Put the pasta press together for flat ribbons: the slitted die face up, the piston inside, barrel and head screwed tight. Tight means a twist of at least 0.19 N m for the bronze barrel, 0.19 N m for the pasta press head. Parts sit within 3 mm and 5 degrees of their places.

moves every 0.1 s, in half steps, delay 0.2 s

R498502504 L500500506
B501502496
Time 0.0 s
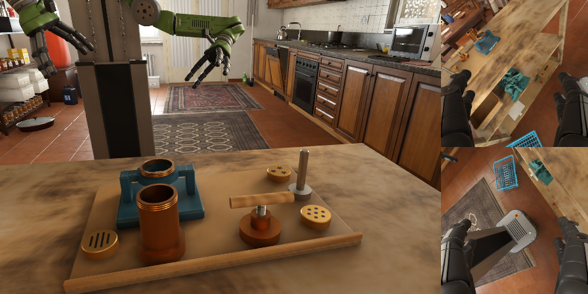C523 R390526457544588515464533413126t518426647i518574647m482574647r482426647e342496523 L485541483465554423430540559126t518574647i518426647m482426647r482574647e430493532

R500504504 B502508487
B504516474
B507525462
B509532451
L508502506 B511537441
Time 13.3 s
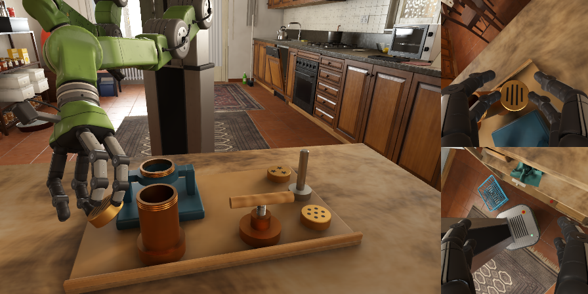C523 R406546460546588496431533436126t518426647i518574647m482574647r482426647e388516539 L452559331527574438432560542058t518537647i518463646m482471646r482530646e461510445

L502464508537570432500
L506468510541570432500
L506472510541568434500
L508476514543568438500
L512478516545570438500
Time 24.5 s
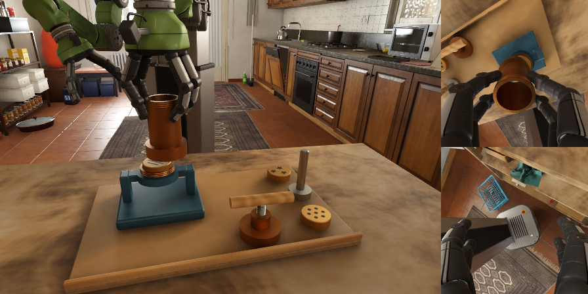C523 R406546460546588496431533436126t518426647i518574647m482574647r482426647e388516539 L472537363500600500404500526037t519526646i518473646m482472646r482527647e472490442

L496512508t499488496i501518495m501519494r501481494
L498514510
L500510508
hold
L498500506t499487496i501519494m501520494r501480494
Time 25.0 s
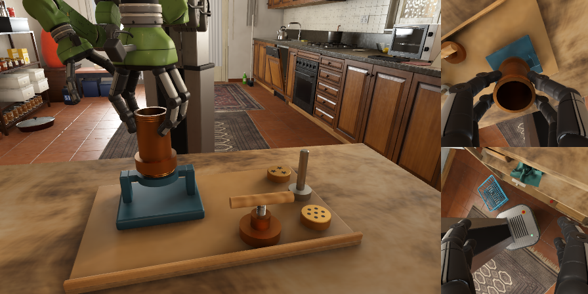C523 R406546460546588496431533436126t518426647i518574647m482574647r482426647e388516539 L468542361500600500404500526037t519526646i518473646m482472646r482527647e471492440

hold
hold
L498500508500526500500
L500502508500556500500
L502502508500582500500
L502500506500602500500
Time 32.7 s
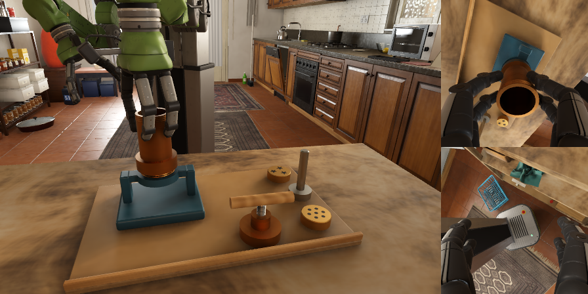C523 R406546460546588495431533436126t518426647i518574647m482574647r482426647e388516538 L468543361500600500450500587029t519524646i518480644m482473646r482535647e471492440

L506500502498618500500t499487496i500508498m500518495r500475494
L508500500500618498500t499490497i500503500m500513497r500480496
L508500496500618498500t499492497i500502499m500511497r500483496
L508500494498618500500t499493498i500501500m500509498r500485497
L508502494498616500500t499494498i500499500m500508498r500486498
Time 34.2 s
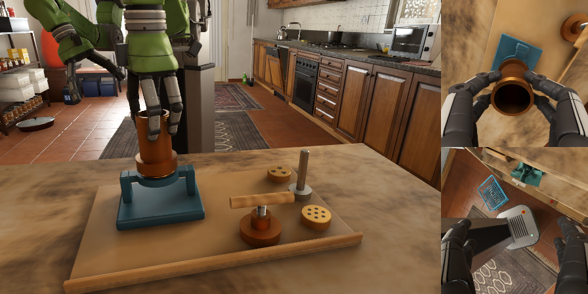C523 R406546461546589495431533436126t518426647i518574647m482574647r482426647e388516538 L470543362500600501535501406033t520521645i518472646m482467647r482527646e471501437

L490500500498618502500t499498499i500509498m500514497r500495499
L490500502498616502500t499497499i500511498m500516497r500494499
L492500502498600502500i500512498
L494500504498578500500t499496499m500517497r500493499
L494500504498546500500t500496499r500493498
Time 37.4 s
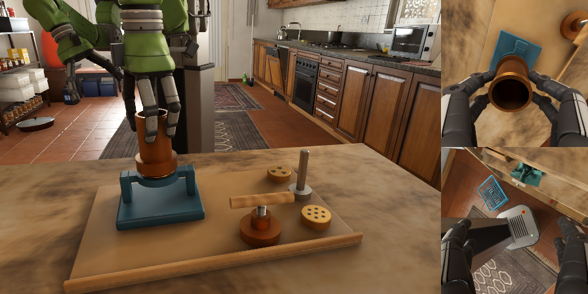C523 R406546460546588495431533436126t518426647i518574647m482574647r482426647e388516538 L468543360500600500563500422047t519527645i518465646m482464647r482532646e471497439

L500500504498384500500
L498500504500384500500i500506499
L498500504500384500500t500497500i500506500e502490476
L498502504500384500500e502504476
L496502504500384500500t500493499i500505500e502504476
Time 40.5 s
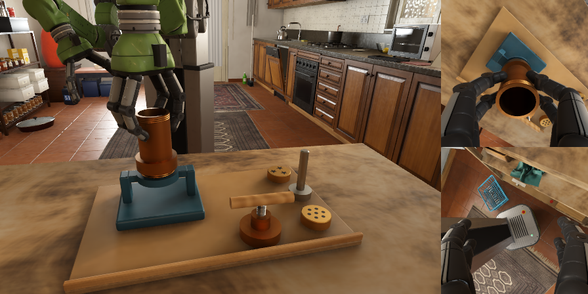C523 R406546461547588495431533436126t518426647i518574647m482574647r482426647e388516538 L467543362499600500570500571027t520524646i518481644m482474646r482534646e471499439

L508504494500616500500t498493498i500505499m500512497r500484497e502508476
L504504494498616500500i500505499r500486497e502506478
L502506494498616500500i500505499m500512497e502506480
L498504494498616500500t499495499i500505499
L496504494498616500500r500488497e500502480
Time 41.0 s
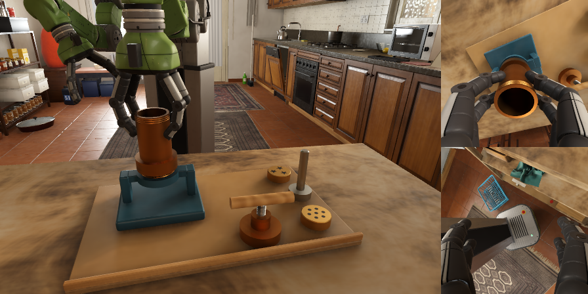C523 R406546461546588495431533435126t518426647i518574647m482574647r482426647e388516538 L469543362499600501596501471028t520523645i518479644m482471646r482532646e471502437

L494504492498616500500t499497499i500506499m500513497r500490498
L492502492496616500500i500507499m500513497r500493498e500506476
L490500494496616500500t499499500i500508499r500495499e500504478
L490502496498616500500e500500478
L492502498498616502500t499499499i500510498r500494499e502506478
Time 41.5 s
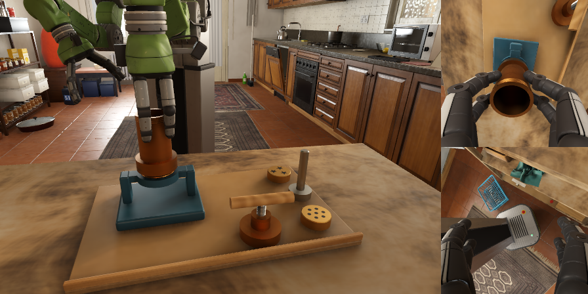C523 R406546460546588495431533436126t518426647i518574647m482574647r482426647e388516538 L470544361500600501519501402032t520520645i518473645m482467647r482528645e471502437

L492500500498612502500
L492500502498594502500i500509498r500495499
L494500502498572502500t499497499i500511498m500517496r500492498
L496500504498540500500t500494498i500514497m500521495r500489497
L496500504t500493498i500515497m500523495r500487497
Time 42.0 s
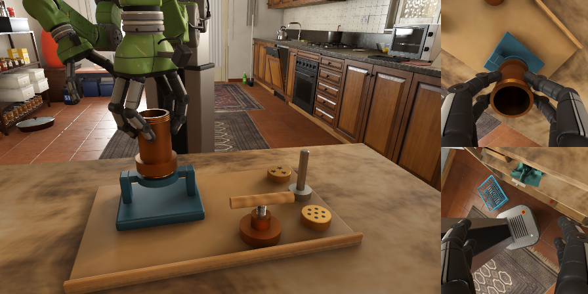C523 R406546460546588495431533436126t518426647i518574647m482574647r482426647e388516538 L469544360500600501430501428032t519521645i518473645m482467646r482528646e471504436

Lm500521495
L496500502500502502500i500513497
Lt499495498i500511497m500519496r500488497
Lt499496499i500510498m500517497r500490498
L498498504500500500500i500509498m500516497r500491498
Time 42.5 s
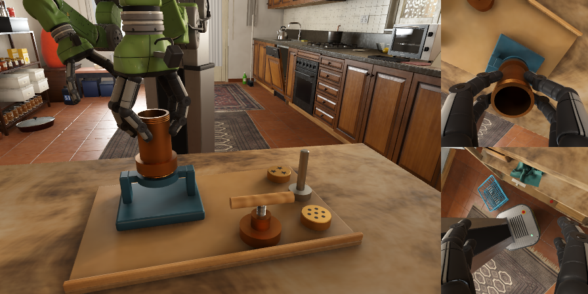C523 R406546460546588495431533436126t518426647i518574647m482574647r482426647e388516538 L469544360500600501422501437030t519521645i518475645m482468646r482528646e471505436

Lt500496499
L498500504
hold
Lt500496499i500507498m500513497r500492498
L496500504500502500500t500498499i500503499m500506499r500496499
L496502504498504500500t500501500i500499500m500499500r500501500
L496502504i500499500m500499500
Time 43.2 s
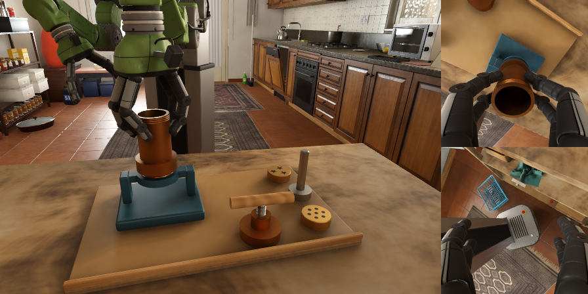C523 R406546460546588495431533436126t518426647i518574647m482574647r482426647e388516538 L469544361500600501422501437031t519522645i518475645m482468647r482529646e471505436

L496500504500496502500t500502500i500499500m500499500r500502500
L496500504500478502500t500503500i500498500m500499500r500503500
L498502506500454500500t500504500i500497500m500498500r500504500
L498502508500428500500m500499500r500502500
L498498506500406500500i500498500r500499500
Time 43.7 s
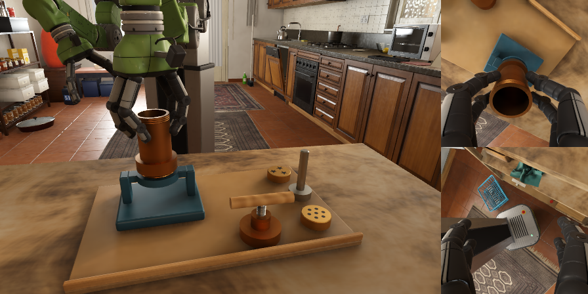C523 R406546460546588496431533436126t518426647i518574647m482574647r482426647e388516538 L469544360500600500430500429037t519524645i518471645m482463647r482531646e471504436

L498498506500396500500r500499500
L498500506500394500500
L498500506500392500500i500502500
L496500504500392500500i500503500m500502500
L496500504500392500500i500505500m500503500
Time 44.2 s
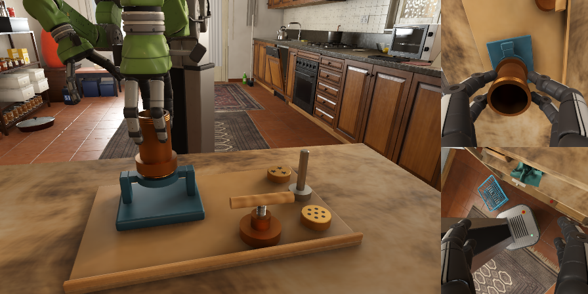C523 R406546460546588495431533436126t518426647i518574647m482574647r482426647e388516538 L469544360500600500513500401045t519527645i518466646m482462647r482532646e471500438

L498500504500394500500m500504500
L498500502500394500500i500507499m500504500
L500500502498394500500i500507499e502490480
L500500502498392498500i500508499
L498500502500392500500i500508499e502494476
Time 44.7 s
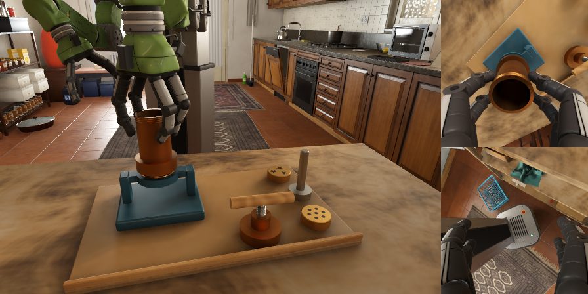C523 R406546460546588495431533436126t518426647i518574647m482574647r482426647e388516538 L469544360499600500591501458046t519528645i518466646m482466647r482532646e471494439

L498500502500394500500t499498500i500509499
L498502500500394500500e502502476
L498502500498392500500t499495499i500507498e502506476
L500502502498392500500t499493499e502502476
L498502502500392500500t500490498e502504476
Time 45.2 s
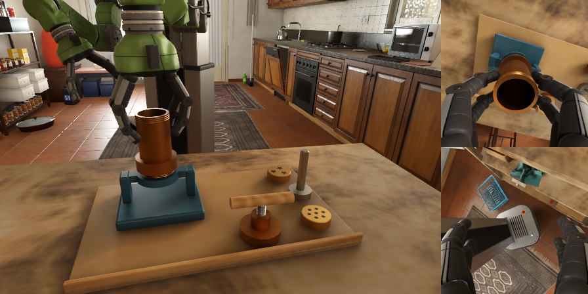C523 R406546460546588495431533436126t518426647i518574647m482574647r482426647e388516538 L469544360500600500584500555046t519532646i518470646m482467647r482532646e471492440

L498502502500392500500t500488498i500504499
L498500502498394500500t500487498i500503500
L498500502498394500500t500486497i500502500
L498500502498392500500t500485497i500500501r500499500
L500500500498392500500t500485497i500497501
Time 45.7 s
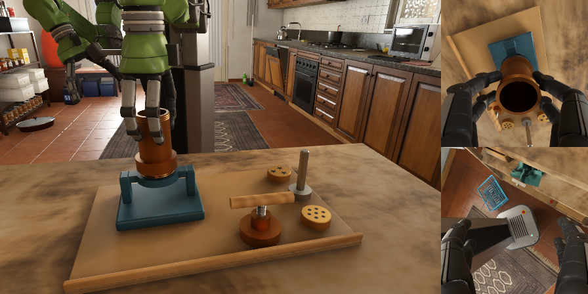C523 R406546460546588495431533436126t518426647i518574647m482574647r482426647e388516538 L469544361500600501498499600043t519533647i518474645m482467647r482533646e471490440

L502500500498408500500t500486497i500496501r500497500
L504492498498430498500t499489497
L506478496494458498500t499492497i500498500r500499500
L506470494
Lt500494498
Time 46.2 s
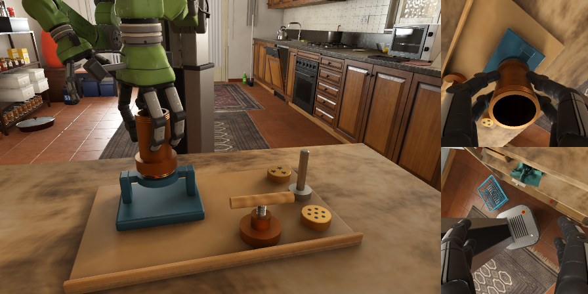C523 R406546460546588495431533436126t518426647i518574647m482574647r482426647e388516538 L468548361500600504426497567037t519523645i518471646m482467647r482531646e471486440

Lt500495499
Lt499499501i500499501r500499501e502502480
L506462492490504498500t499503502r500496501
L504468494492508500500t499503501r500495500
L504468496492528500500t500497500i500505500m500506499r500495499
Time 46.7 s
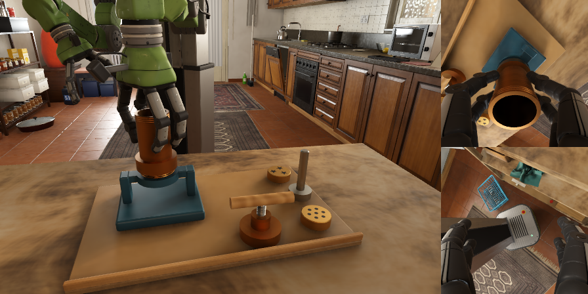C523 R406546460546588495431533436126t518426647i518574647m482574647r482426647e388517538 L468548361500600503424498565041t519526646i518469646m482467647r482531647e471487440

L502470496492552500500t500482494i500525492m500525492r500476492
L502472496494578500500t500469487i500540482m500541482r500460481
L502476496494602500500t499467485i500539480m500540481r500456478
L502478498496614502500t499472488i500532485m500533485r500461482
L502478498496616502500t499476490i500526489m500527489r500466486
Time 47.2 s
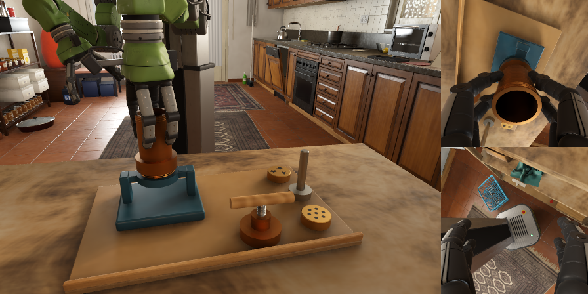C523 R406546460546588496431533436126t518426647i518574647m482574647r482426647e388517538 L469546361500600502460499592034t520527647i518477645m482475645r482530647e471489441

L504478498496616500500t499479493i500521492m500522492r500470490
L504478498496616500500t498481494i500519493m500520493r500473491
L504478498496616500500t498482494i500518494m500518494r500475492
L504480496496618500500t498484494i500516494m500516494r500477492
L504480496498618500500t499485495i500515495m500515495r500479493
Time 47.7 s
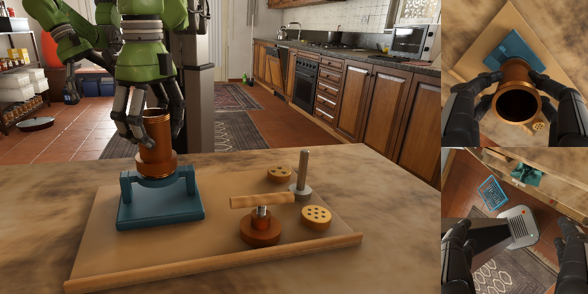C523 R406546460546588495431533436126t518426647i518574647m482574647r482426647e388517538 L468546361500600501561499579035t520527647i518476646m482475646r482530647e471494440

L504480496498616500500t499486496i500514495m500514495r500480494
L502482496496616500500m500515495
L502482498496618500500
L500482498498616500500t499488496i500515495m500515495r500483494
L500482496498616500500t499490496i500514496m500515496r500485495
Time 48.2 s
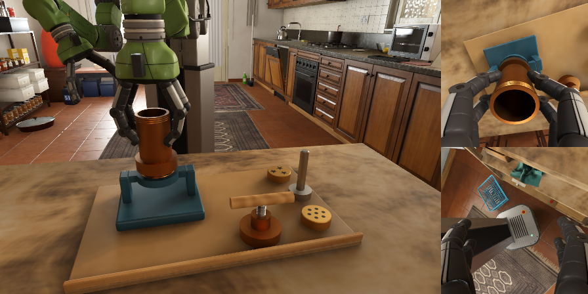C523 R406546460546588496431533436126t518426647i518574647m482574647r482426647e388517538 L469546361500600501599501483036t520525646i518473646m482472646r482527647e471499439

L498480494496616500500t499492497i500514496m500514496r500487496
L498480496496616500500i500514496r500489497
L498482498496596502500t499492497i500516495r500488496e502496470
L498482498498570502500i500517495m500517495
L498482498498548500500i500518495r500488496
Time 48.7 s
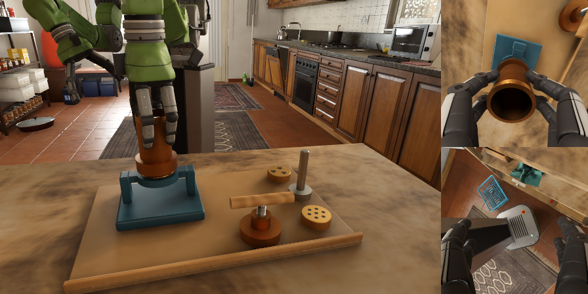C523 R406546460546588496431533436126t518426647i518574647m482574647r482426647e388517538 L469546361500600501534501406037t520523646i518470647m482469647r482525646e471504438

L498480500496534500500t499491497m500519495r500487496e502492472
L500480500496528500500i500519494e502488472
L500482498498526500500r500486496e502492470
L500480500498524500500r500487496e502492470
L500480500498524500500i500518495m500519495
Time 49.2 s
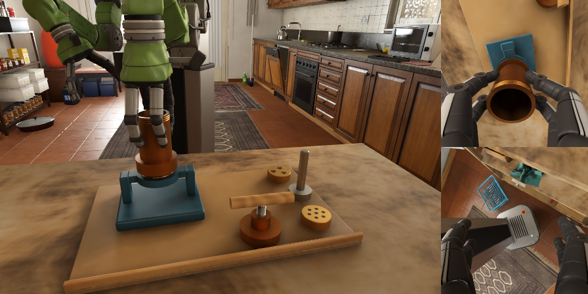C523 R406546460546588496431533436126t518426647i518574647m482574647r482426647e388516538 L469546361500600501497501400037t519522646i518470647m482469647r482524646e471504438

L500482500498526500500t499492497m500518495r500488496
L500482500498526500500e502490470
L500482500498526500500i500517495m500517495e502488472
L500482500498526500500e502492470
L500482500498526500500e502496470
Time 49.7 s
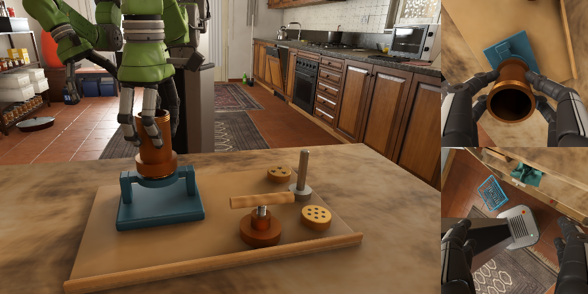C523 R406546460546588496431533436126t518426647i518574647m482574647r482426647e388516538 L469546361499600501475501403037t519523646i518470647m482469647r482524646e471504438

L502480500496526500500e502496470
L502480500496526498500e502494472
L502482500498526498500
L502482500498526500500
L502480500498526500500
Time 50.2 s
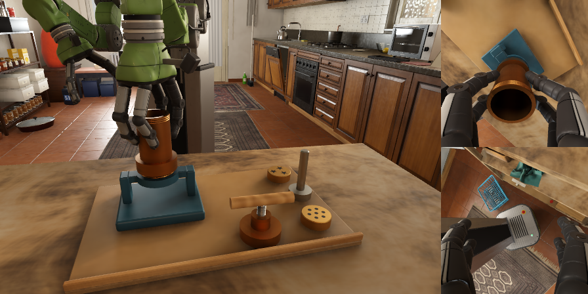C523 R406546460546588496431533436126t518426647i518574647m482574647r482426647e388516538 L469546361500600501454501411037t519523646i518470647m482469647r482525646e471504438

L502480500498526500500
L502480500498526500500
L502480500498526498500
L502480500496524498500
L502480500496518500500i500518495m500518495r500486496
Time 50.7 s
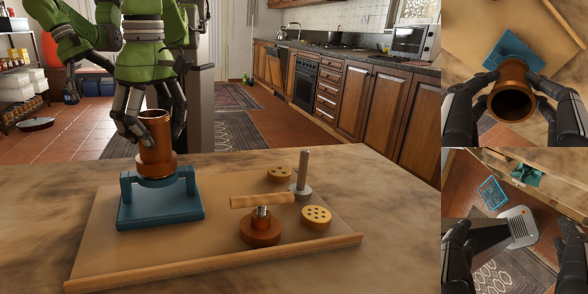C523 R406546460546588496431533436126t518426647i518574647m482574647r482426647e388516538 L468546361500600502434501425037t519523646i518470647m482469647r482525646e471505437

hold
hold
L500498508500500500500
hold
hold
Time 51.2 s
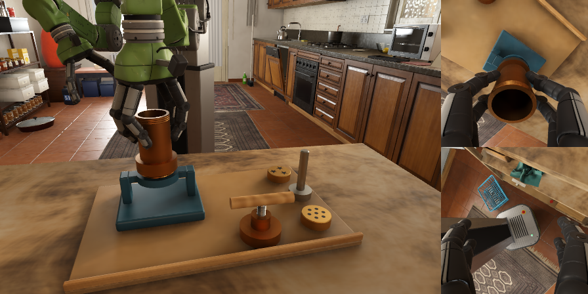C523 R406546460546588496431533436126t518426647i518574647m482574647r482426647e388516538 L468546361499600501429500430037t519523646i518471647m482470647r482525646e471506437

hold
L498498506500500500500
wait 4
L500488502498504498500t500494499i500509498m500509498r500492498
L502480498498506498500t500499500i500501500m500501500r500499500
L502480498t500501500i500499500m500499500r500501500
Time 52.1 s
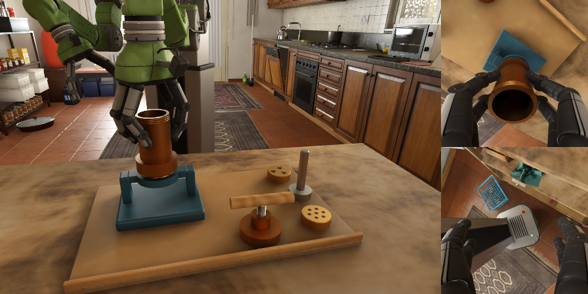C523 R406546460546588496431533436126t518426647i518574647m482574647r482426647e388516538 L468547361499600501429500430037t519524646i518471647m482470647r482526646e471506438

L502484500498494500500t500502500i500499500m500499500r500501500
L500496502500472500500t500504500i500498500m500501499r500501500
L498504504500446498500t500504500i500498500m500501499r500502500
L498506506500420498500t500504500i500497500m500500499r500503500
L496508508500400500500t500502500
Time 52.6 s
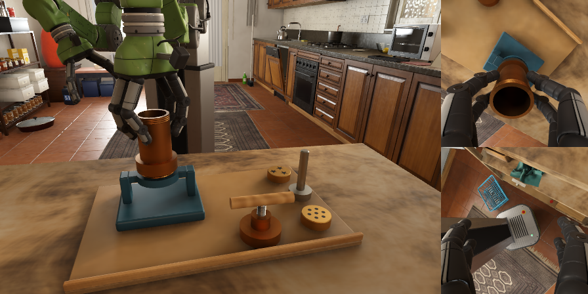C523 R406546460546588495431533436126t518426647i518574647m482574647r482426647e388516538 L469544360499600500434500425041t519526646i518469647m482465647r482528647e471504437

L496506506500390500500
L498502506500392500500m500502500
L498500506500412500500
L498500506500434500500i500501499m500501500
L498500506498462500500m500501500
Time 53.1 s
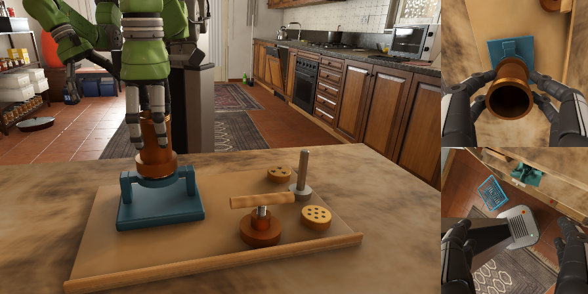C523 R406546460546588495431533436126t518426647i518574647m482574647r482426647e388516538 L469546360500600500518500402048t519529646i518465647m482464646r482531647e471500438

Li500502499m500502500
hold
hold
L500500504500504500500t499496501i500500501m500505500r500495500
L500500504500508500500i500499500
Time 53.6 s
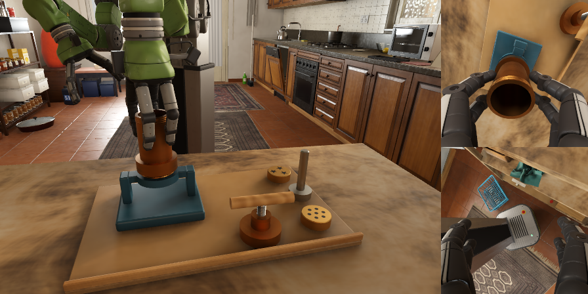C523 R406546460546588495431533436126t518426647i518574647m482574647r482426647e388516538 L469546360500600500548500412049t519529646i518465646m482467647r482531647e471498439

L498500506500516500500t499500501i500501500m500501500r500498500
L498500506500524500500t500493497i500516497m500514497r500487496
L500500504500526500500t500481492i500533490m500531489r500471488
L500498504500526500500t500472487i500543482m500541481r500461480
L502498504500526500500t500475490i500539485m500537484r500470486
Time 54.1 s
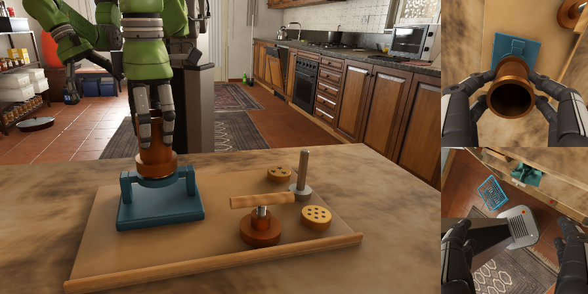C523 R406546460546588495431533436126t518426647i518574647m482574647r482426647e388516538 L468546360500600500537500407045t518527647i518465646m482470647r482526646e471499439

L502498504498526500500t500477491i500536487m500534486r500473488
L502496504498526500500t499479492i500535488m500533487r500475489
L502496504500526500500t499481493i500533489m500531488r500476490
L502496504500528500500i500532490m500530489r500477491
L502496504498528498500r500478491
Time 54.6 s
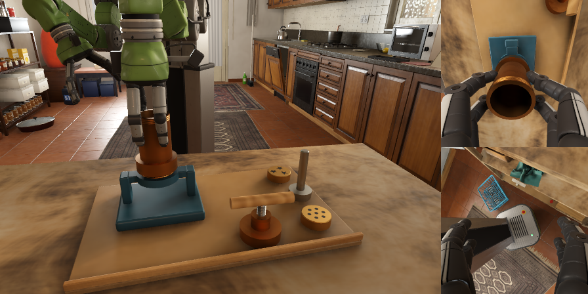C523 R406546460546588495431533436126t518426647i518574647m482574647r482426647e388516538 L468546361499600500514500401041t519524645i518467646m482472646r482521644e471500439

L504496504498526498500t499482493i500531490m500529489
L504496502498526500500
L504496502500526500500
L504496502500526500500
L504496502498526500500
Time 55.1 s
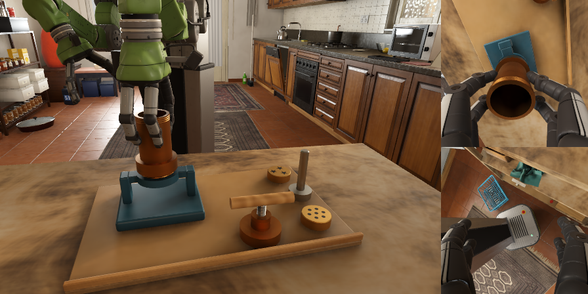C523 R406546460546588495431533436126t518426647i518574647m482574647r482426647e388516538 L468546361500600500489500401041t519524645i518467646m482472646r482521645e471501438

L504496502498526500500
L506496502498520498500
L506496500498512498500
L506496500500508500500
L506496500500508500500
